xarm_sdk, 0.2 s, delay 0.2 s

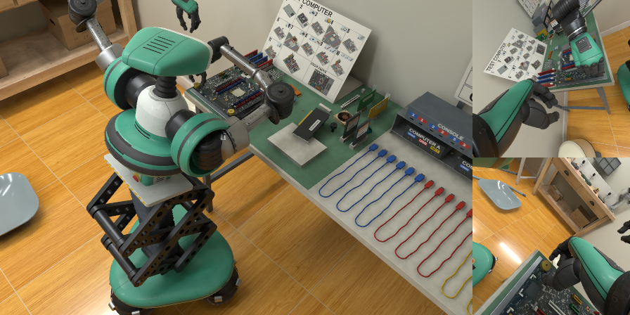R 361 197 901, 1 -1 -100, -23 97 -2, 19, tips 15 23 125, 15 71 126, 7 43 73, -10 41 65, -22 40 58. L 455 364 1025, 1 0 -100, -49 87 0, 13, tips 15 -33 125, 24 -61 126, 7 -61 126, -10 -41 66, -21 -39 59. Base. Camera -416 -951 1964, 44 51 -74, 76 -65 -1
right.set_servo_cartesian([361.3, 197.2, 900.9, -179.1, 0.4, -166.7])
right.set_gripper_position(170)
right.move_thumb(15.4, 22.7, 124.5)
right.move_index(15.2, 70.7, 125.7)
right.move_middle(6.5, 43.1, 73.5)
right.move_ring(-9.9, 40.9, 65.0)
right.move_little(-21.8, 40.0, 57.9)
left.set_servo_cartesian([455.2, 364.2, 1025.2, -179.7, 0.6, -150.6])
left.set_gripper_position(116)
left.move_thumb(15.4, -32.6, 124.7)
left.move_index(24.0, -60.9, 126.1)
left.move_middle(6.7, -60.6, 125.5)
left.move_ring(-9.7, -40.6, 66.0)
left.move_little(-21.4, -39.5, 59.5)
base.move(0.0, 0.0, 0.0)

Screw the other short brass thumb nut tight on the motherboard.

right.set_servo_cartesian([361.1, 198.8, 896.7, -179.4, -0.4, -118.0])
right.set_gripper_position(167)
right.move_thumb(15.5, 22.6, 124.5)
right.move_index(15.7, 71.0, 125.7)
right.move_middle(6.5, 43.4, 73.3)
right.move_ring(-9.9, 40.1, 65.5)
right.move_little(-20.9, 38.8, 59.8)
left.set_servo_cartesian([455.2, 364.4, 1024.8, -179.7, 0.5, -150.6])
left.set_gripper_position(122)
left.move_thumb(15.4, -32.2, 124.7)
left.move_index(24.0, -60.8, 126.1)
left.move_middle(6.8, -59.9, 125.6)
left.move_ring(-9.7, -40.6, 66.1)
left.move_little(-20.9, -39.5, 59.2)
base.move(0.2, 0.0, 0.0)
